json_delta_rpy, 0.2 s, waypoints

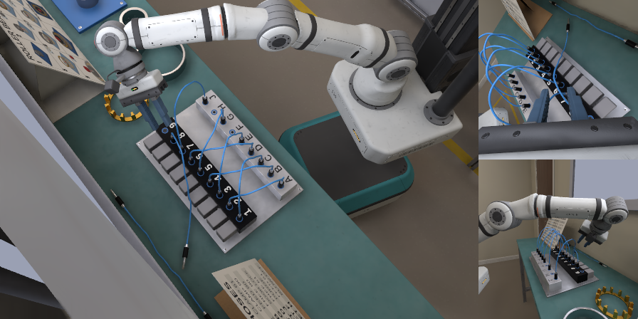R 727 1 183, -18 69 -70, 84 -27 -47, 28. Base. Camera 760 547 1195, -16 -35 -92, -93 37 2

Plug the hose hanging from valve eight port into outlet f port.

{"arm": {"position": {"x": 4.8, "y": 35.8, "z": 10.5}, "rotation": {"roll": -6.4, "pitch": 12.4, "yaw": -18.8}}}
